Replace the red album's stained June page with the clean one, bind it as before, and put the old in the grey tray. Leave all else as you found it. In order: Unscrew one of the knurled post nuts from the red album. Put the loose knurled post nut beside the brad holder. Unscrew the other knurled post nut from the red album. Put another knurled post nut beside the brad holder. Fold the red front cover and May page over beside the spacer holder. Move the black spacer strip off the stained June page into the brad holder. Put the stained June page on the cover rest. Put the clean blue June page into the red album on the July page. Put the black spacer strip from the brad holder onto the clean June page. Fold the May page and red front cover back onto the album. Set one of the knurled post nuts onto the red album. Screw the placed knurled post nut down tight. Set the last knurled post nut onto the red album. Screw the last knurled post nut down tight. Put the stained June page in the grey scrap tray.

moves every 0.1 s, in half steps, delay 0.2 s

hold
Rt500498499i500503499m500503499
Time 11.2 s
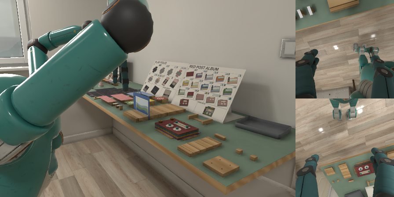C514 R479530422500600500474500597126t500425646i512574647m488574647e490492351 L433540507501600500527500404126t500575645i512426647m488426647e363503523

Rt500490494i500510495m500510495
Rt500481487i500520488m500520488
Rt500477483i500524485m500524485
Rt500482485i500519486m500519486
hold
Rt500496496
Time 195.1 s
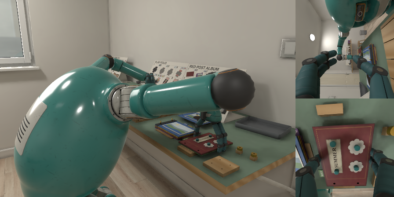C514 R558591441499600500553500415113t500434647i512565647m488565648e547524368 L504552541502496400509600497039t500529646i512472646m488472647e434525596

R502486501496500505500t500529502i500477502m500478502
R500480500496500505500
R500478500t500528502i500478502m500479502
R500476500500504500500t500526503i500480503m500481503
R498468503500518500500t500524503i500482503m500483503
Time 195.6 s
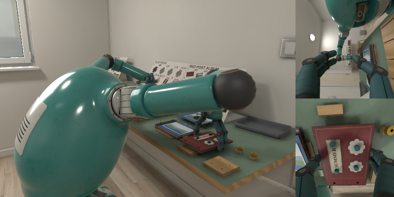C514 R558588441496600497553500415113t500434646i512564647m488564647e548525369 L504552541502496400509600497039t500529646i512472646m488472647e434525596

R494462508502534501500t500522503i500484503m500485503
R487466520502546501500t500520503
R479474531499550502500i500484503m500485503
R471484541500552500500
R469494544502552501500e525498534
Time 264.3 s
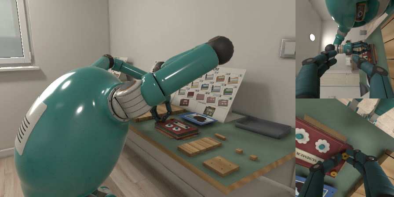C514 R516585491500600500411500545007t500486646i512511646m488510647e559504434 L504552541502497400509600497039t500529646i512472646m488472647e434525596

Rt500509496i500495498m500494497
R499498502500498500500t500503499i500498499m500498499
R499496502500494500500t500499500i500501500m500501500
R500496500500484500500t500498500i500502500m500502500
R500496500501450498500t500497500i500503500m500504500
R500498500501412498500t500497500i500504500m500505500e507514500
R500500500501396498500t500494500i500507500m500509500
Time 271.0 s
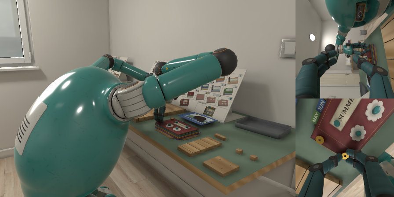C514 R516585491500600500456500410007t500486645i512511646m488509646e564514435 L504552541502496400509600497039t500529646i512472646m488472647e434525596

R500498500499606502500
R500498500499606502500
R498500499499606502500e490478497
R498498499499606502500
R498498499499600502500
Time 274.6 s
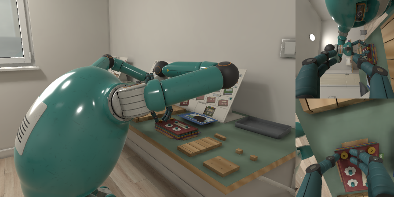C514 R516585491500600500587500550024t500479646i512520647m488520646e567525437 L504552541502496400509600497039t500529646i512472646m488472647e434525596

R500500500501392498500
R500500500500392497500
R500502500500392497500e503512502
R500502500500394500500
R500500500500400500500
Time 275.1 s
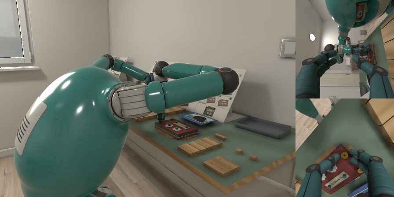C514 R516585491500600500503500600024t500479646i512520647m488520646e568531438 L504552541502497400509600497039t500529646i512472646m488472647e434525596

R500498500501438498500
R501500498500478500500
R500500500500496500500
hold
Rt500505500i500495500m500496500
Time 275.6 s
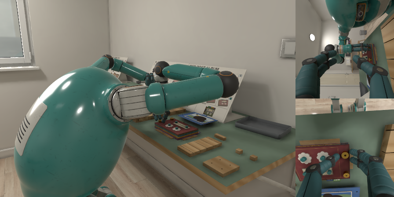C514 R516585491500600500447500585024t500479646i512520647m488520646e569534438 L504552541502497400509600497039t500529646i512472646m488472647e434525596

R500502500500502500500t500506500m500495500
R500504500500504500500t500506500i500495500
R500504500500506500500t500506500i500495500m500495500
R500502500500506500500t500501499i500495500m500495500
R500502500500504500500t500500499i500497500m500495500
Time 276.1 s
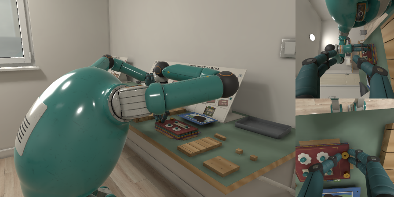C514 R516585491500600500449500586014t500484646i512515647m488516646e569534438 L504552541502496400509600497039t500529646i512472646m488472647e434525596

R499502502500504500500i500500499m500495500
R500502500500506500500m500495500
R500500500500516500500m500495500
R500500500499550502500t500504499i500497499m500499499e500486497
R500500500499586502500t500507497i500493498m500496497
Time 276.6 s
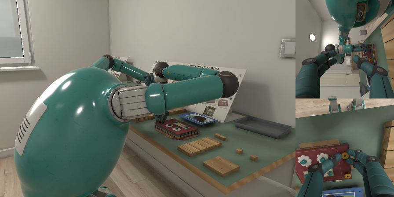C514 R516586491500600500454500589011t500484646i512514646m488509647e569534438 L504552541502496400509600497039t500529646i512472646m488472647e434525596

R500500500499604502500i500495499
R500500500499606502500t500507498i500495499m500495498e497484498
R500500500500606500500t500508497i500495498
R499498502500608500500t500509497i500494498m500494498
R499500502499608502500t500510496i500493498e498482496
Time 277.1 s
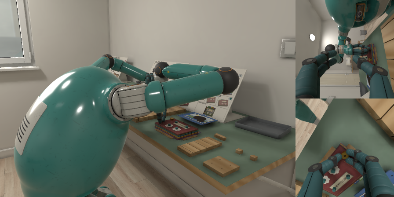C514 R516586491500600500536500593008t500485645i512512646m488509646e568530438 L504552541502496400509600497039t500529646i512472646m488472647e434525596

R502500501500606503500m500494497
R500498503500606500500t500511496e498482496
R500498503500608500500
R500500503499608502500i500493497e495476496
R502500501499606502500
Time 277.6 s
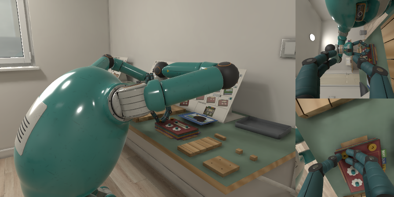C514 R516586491500600500598500519007t500485645i512511646m488508646e567526437 L504552541502497400509600497039t500529646i512472646m488472647e434525596

R502498501500606500500
R502500501500608500500
R502500501499608502500e495482496
R502498501499606502500
R503498500500606500500
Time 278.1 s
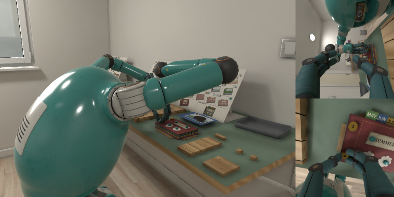C514 R515586491500600500568500427007t500485645i512511646m488509646e566521436 L504552541502496400509600497039t500529646i512472646m488472647e434525596

R503500500500608500500e494478495
R503500500499608502500
R503500500499606502500
R503500500499606502500e492480497
R501498498499608502500
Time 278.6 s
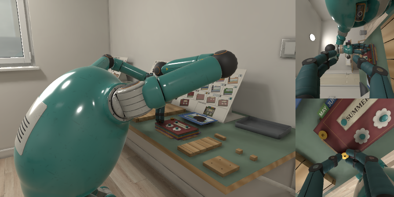C514 R516586491500600500475500403007t500485645i512511646m488509646e565516436 L504552541502496400509600497039t500529646i512472646m488472647e434525596

R501498498499608502500
R501500498499606502500e490478497
R500500500499606502500
R498498499499606502500
R498498499499608502500
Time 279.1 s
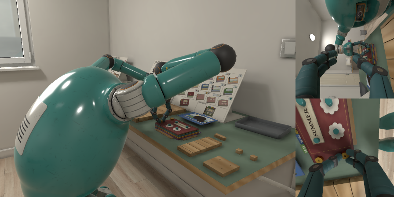C514 R516586491500600500405500470007t500486645i512511646m488509646e563510435 L504552541502496400509600497039t500529646i512472646m488472647e434525596

R500500500499600502500e488476499
R500500500500562500500
Rt500508496i500493497m500495498
Rt500506497i500494498m500496499
hold
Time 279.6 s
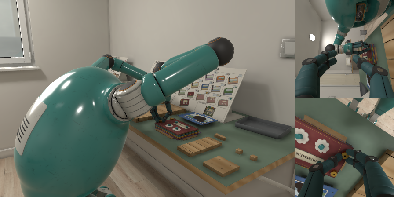C514 R516586491500600500411500546007t500486645i512511646m488509646e560505435 L504552541502496400509600497039t500529646i512472646m488472647e434525596

hold
Rt500506498i500496498m500497499
R500498500500498500500t500502499i500498499m500499499
R500496500500494500500t500499500i500501500m500501500
R500494500500486500500t500498500i500502500m500502500
R500496500500450500500t500497500i500503500m500503500
R500500500501414498500t500496500i500504500m500504500
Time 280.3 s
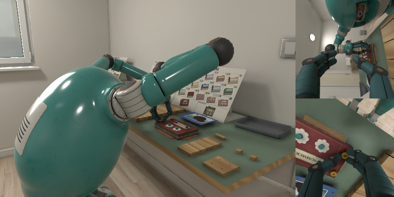C514 R516585491500600500410500544010t500484645i512512646m488510646e560505435 L504552541502496400509600497039t500529646i512472646m488472647e434525596

R500500500501396498500i500506500m500509500
R500500500501392498500e509520502
R500500500501392498500t500499500
R500500500501394498500
R500500500501394498500i500501500e506516502
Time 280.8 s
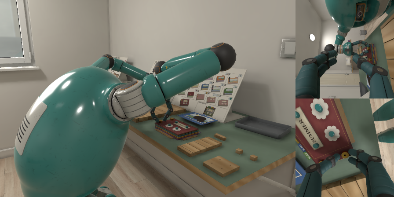C514 R516585491500600500405500470021t500480645i512518646m488518646e562510435 L504552541502497400509600497039t500529646i512472646m488472647e434525596

R500502500500392497500
R500500500500392497500
R500500500501392498500e506518502
R500500500501392498500
R500500500501392498500
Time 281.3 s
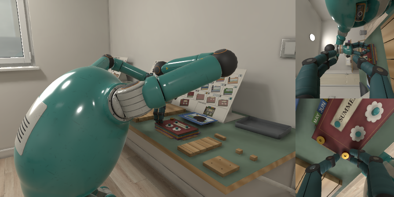C514 R516585491500600500475500403023t500479645i512520646m488520646e565515435 L504552541502496400509600497039t500529646i512472646m488472647e434525596

R500500500500394500500e504514501
R500500500501394498500
R500500500501392498500
R501502498500392497500
R500502500501392498500e503514502
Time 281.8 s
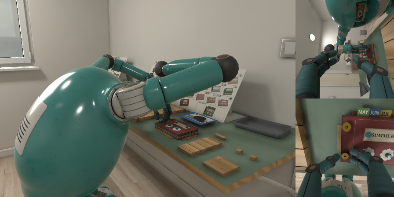C514 R516585491500600501569501428023t500479645i512520646m488520646e566520436 L504552541502496400509600497039t500529646i512472646m488472647e434525596

R500500500501392498500
R500498500501392498500
R500500500500392500500e505520504
R500502500500394500500
R500500500501394498500e502514504
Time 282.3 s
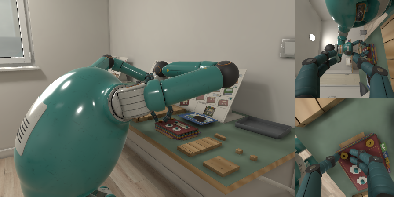C514 R516585491500600501598500522023t500479645i512520646m488520646e567525437 L504552541502497400509600497039t500529646i512472646m488472647e434525596

R500500500501392498500
R500500500501392498500
R500502500501392498500e501516506
R500500500501392498500
R501500498501392498500
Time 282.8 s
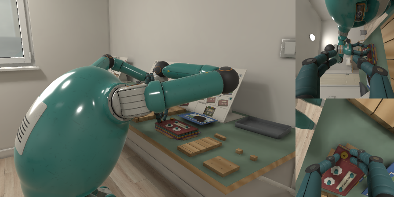C514 R516585491500600500533500594023t500479645i512520646m488520646e568530438 L504552541502496400509600497039t500529646i512472646m488472647e434525596

R500500500501400498500e502510504
R500500500500438497500
hold
R500498500500498500500
hold
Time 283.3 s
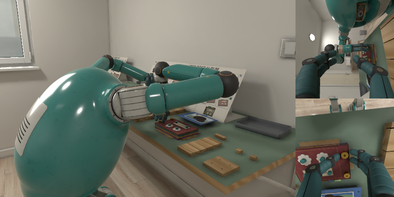C514 R516585491500600500448500586023t500479645i512520646m488520646e569534439 L504552541502497400509600497039t500529646i512472646m488472647e434526596

Rt500504500i500496500m500496500
R500502500500502500500i500495500m500495500
R500504500500504500500t500505500
R500504500500504500500t500504500i500495500m500495500
R500502500500504500500t500502500i500495500m500495500
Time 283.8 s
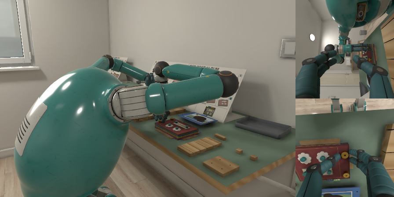C514 R516585491500600500448500585018t500482645i512517646m488517647e569533439 L504552541502496400509600497039t500529646i512472646m488472647e434525596

R499500502500504500500t500499500i500495500m500495500
R499500502500506500500i500499500m500495500
R500502500500508500500i500501500m500495500
R500502500500514500500m500495500
R500500500499550502500t500501500i500499500m500499500
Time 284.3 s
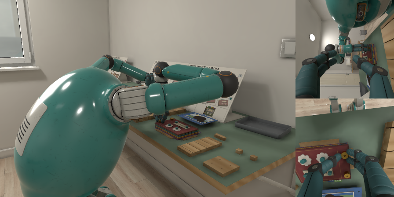C514 R516585491500600500452500588011t500483646i512512647m488510647e569534439 L504552541502496400509600497039t500529646i512472646m488472647e434525596

R500500500499586502500t500505499i500496499m500498499
R500500500499602502500t500508497i500494498m500496497e499478492
R498500499500606500500t500508497i500494498m500494497
R500500500500608500500
R500500500500606503500t500508497i500493497m500494497
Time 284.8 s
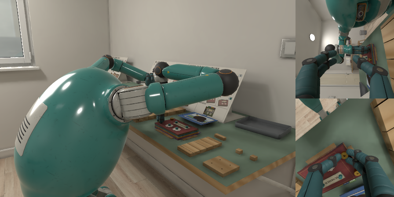C514 R516586491500600500506500600009t500484645i512512647m488509647e568531438 L504552541502496400509600497039t500529646i512472646m488472647e434526596

R499500502500606503500m500493497e496480495
R499498502499606502500t500509496i500493497
R499498502500608500500t500510496m500493497
R500500503500608500500e497484498
R500500503499606502500
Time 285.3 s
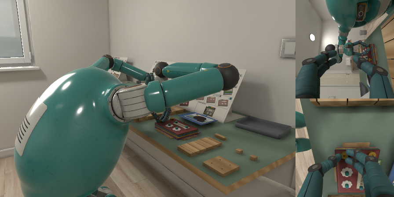C514 R516586491500600500588500548008t500484645i512511646m488508646e568526437 L504552541502497400509600497039t500529646i512472646m488472647e434525596

R500498503499606502500e495478496
R502498501500608500500
R502498501500608500500
R502500501499606502500e494478495
R502500501499606502500
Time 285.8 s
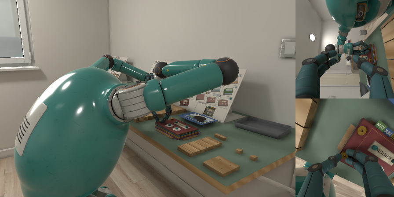C514 R516586491500600500587500451008t500484645i512511646m488508646e566521436 L504552541502496400509600497039t500529646i512472646m488472647e434525596

R502498501500606500500
R502498501500606500500
R502500501499608502500e492478497
R503500500499608502500
R503498500499606502500
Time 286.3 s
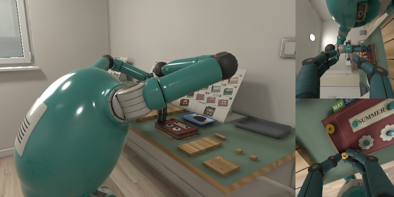C514 R515586491500600500506500400007t500484645i512511646m488508646e565517436 L504552541502496400509600497039t500529646i512472646m488472647e434525596

R503498500499606502500
R503498500499608502500e490478497
R500500500499608502500
R500500500499606502500
R501498498499606502500e488478499
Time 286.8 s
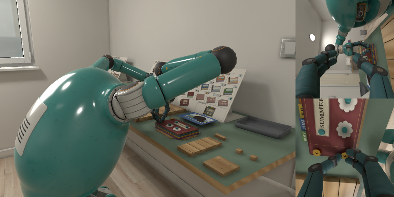C514 R516586491499600500418500442007t500485645i512511646m488508646e563511435 L504552541502496400509600497039t500529646i512472646m488472647e434525596

R501498498499606502500
R500498500499600502500
R498500499499562502500
R500500500500522500500
Rt500506498i500495499m500495498
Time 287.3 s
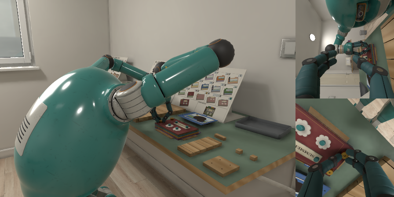C514 R516586491500600500407500537007t500485645i512511646m488508646e560506434 L504552541502496400509600497039t500529646i512472646m488472647e434525596

hold
Rt500504499i500496499m500496499
R500498500500498500500t500502499i500499499m500499499
Rt500499500i500501500m500501500
R500496500500494500500t500498500i500502500m500502500
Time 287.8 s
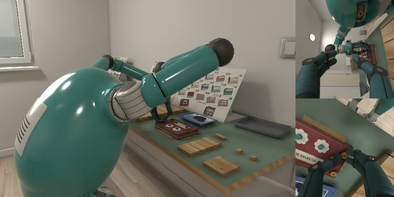C514 R516586491500600500411500545008t500484645i512511647m488508647e560506434 L504552541502496400509600497039t500529646i512472646m488472647e434525596

R500496500500484500500t500497500i500503500m500503500
R500498500500450500500t500496500i500504500m500504500e503506500
R500500500501414498500i500506500m500509500
R500500500501396498500
R500500500501392498500m500506500e509518502
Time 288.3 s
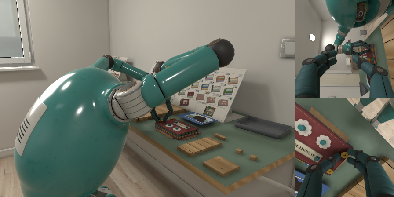C514 R516585491500600500402500519017t500480645i512516647m488513647e560506434 L504552541502496400509600497039t500529646i512472646m488472647e434525596

R500500500501394498500
R500500500501394498500
R500500500500392497500e508516503
R500500500501392498500
R500500500501392498500
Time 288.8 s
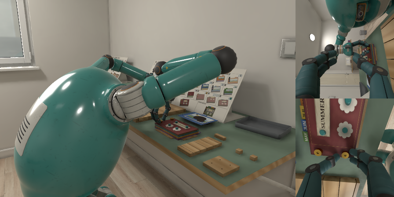C514 R516585491500600500432500427023t500479645i512520647m488520647e563512434 L504552541502496400509600497039t500529646i512472646m488472647e434525596

R501500498501394498500e506518502
R500500500501394498500
R500500500501392498500
R500502500501392498500e505516504
R500500500501392498500
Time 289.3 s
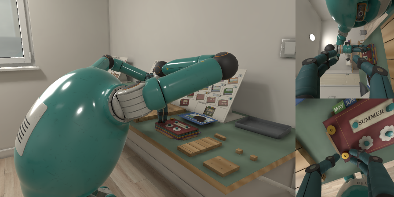C514 R516585491500600500526500403023t500479645i512520647m488520647e565517435 L504552541502496400509600497039t500529646i512472646m488472647e434525596

R500500500501394498500
R500500500501394498500
R500500500501392498500e502514504
R500500500501392498500
R500500500500392497500
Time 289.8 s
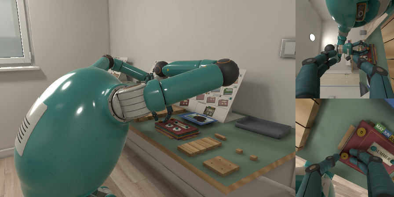C514 R516585491500600501596500471023t500479645i512520647m488520647e567523436 L504552541502496400509600497039t500529646i512472646m488472647e434525596

R500500500500392497500e505514504
R500500500500394500500
R500500500500394500500
R500502500501392498500e504516501
R500500500501392498500
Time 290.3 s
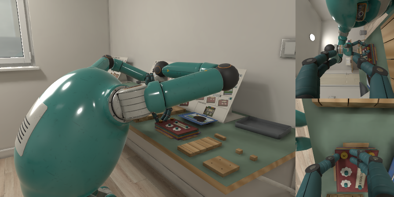C514 R516585491500600500575500566023t500479645i512520647m488520647e568527437 L504552541502496400509600497039t500529646i512472646m488472647e434526596

R500500500501394498500
R500500500501394498500e504520505
R501500498501392498500
R500500500501400498500e502510504
R500502500498438499500
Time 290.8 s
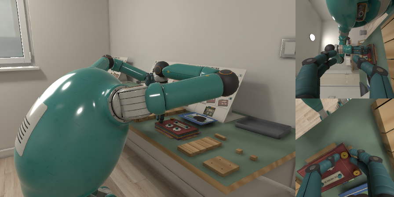C514 R516585491500600501483499599023t500479645i512520647m488520647e569532438 L504551541502497400509600497039t500529646i512472646m488472647e434526596

R500500500498478499500
R500498500500496500500
hold
Rt500504500i500495500m500496500
R500502500500502500500t500505500i500494500m500495500
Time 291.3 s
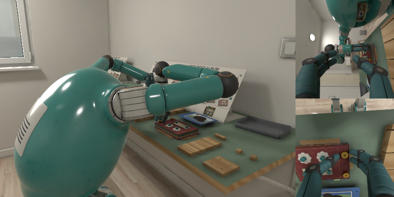C514 R516585491500600500447500585023t500479645i512520647m488520647e569534439 L504552541502496400509600497039t500529646i512472646m488472647e434526596

R500504500500504500500t500505500i500494500m500495500
R500504500500506500500t500505500i500494500m500495500
R500502500500506500500t500505500i500494500m500495500
R499502502500504500500t500499500i500497500m500495500
R499502502500504500500i500499499m500495500
